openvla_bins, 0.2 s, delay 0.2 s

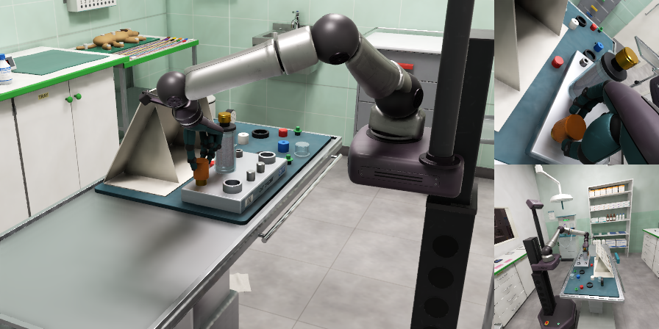R -115 -9 1416, 0 93 37, 48 -33 82, 37, tips 14 20 124, 24 72 125, 6 72 125, -10 43 56, -22 42 51. Base. Camera 635, 0 -93 -37

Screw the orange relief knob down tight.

128 128 128 128 54 99 111 128 129 128 128 129 128 128 128 128 128 127 131 128 127 131 128 128 128
